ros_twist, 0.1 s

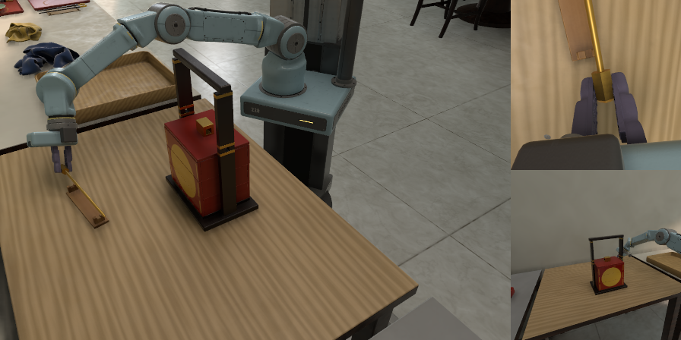R 759 -299 55, 49 30 -82, 85 -38 37, 15. Base. Camera 1318 463 676, -72 -33 -61, -41 91 0

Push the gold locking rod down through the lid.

twist: {linear: {x: -0.084, y: -0.004, z: 0.078}, angular: {x: 0.03, y: 0.14, z: -0.09}}
gripper: {position: 0.000}
cmd_vel: {linear: {x: 0.000, y: 0.000}, angular: {z: 0.00}}
